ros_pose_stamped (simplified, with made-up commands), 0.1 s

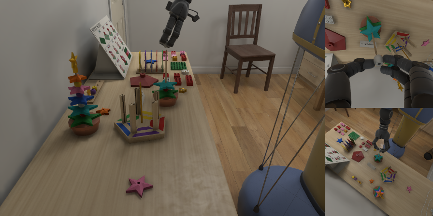R 714 8 996, 38 26 -89, -19 96 20, 14, tips 0 -20 159, 15 17 161, -15 14 160. Camera 651 960 1245, 6 -87 -49, -100 -7 0
pose: {position: {x: 0.7136, y: 0.0075, z: 0.9958}, orientation: {x: -0.074, y: 0.968, z: 0.118, w: 0.208}}
gripper: {position: 0.0138}
thumb: {thumb_x: 0.0000, thumb_y: -0.0205, thumb_z: 0.1593}
index: {index_x: 0.0152, index_y: 0.0172, index_z: 0.1606}
middle: {middle_x: -0.0152, middle_y: 0.0144, middle_z: 0.1597}

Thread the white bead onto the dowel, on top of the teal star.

pose: {position: {x: 0.7157, y: 0.0055, z: 0.9866}, orientation: {x: -0.074, y: 0.968, z: 0.118, w: 0.209}}
gripper: {position: 0.0097}
thumb: {thumb_x: 0.0000, thumb_y: -0.0182, thumb_z: 0.1582}
index: {index_x: 0.0152, index_y: 0.0141, index_z: 0.1595}
middle: {middle_x: -0.0152, middle_y: 0.0143, middle_z: 0.1590}
